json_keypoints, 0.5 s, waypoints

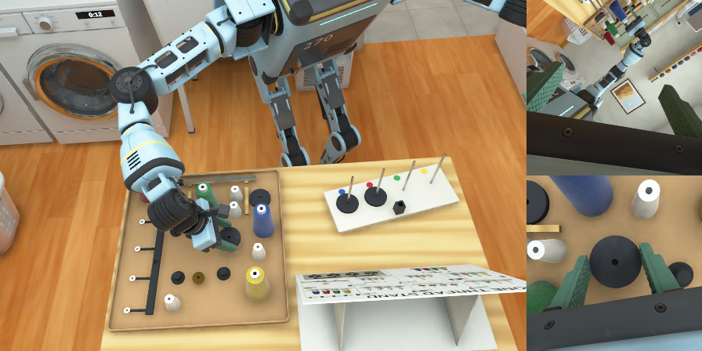R 472 -508 49, 10 48 -87, 98 -21 0, 56. L 616 184 317, -27 -89 -38, 50 -46 73, 110. Base. Camera 954 -587 1008, -52 20 -83, 44 89 -6
{"right": {"points": [459.4, -565.1, 153.9, 434.6, -499.6, 49.4, 508.8, -515.4, 49.4]}, "left": {"points": [648.7, 290.0, 362.3, 648.7, 153.6, 364.9, 583.9, 213.7, 269.5]}, "base": [0.0, 0.0, 0.000]}

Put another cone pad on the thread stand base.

{"right": {"points": [445.1, -537.6, 224.0, 442.0, -470.2, 119.3, 501.3, -500.1, 119.4]}, "left": {"points": [648.4, 289.7, 363.3, 648.4, 153.2, 365.2, 583.9, 213.7, 270.0]}, "base": [-0.1, 0.2, 0.000]}
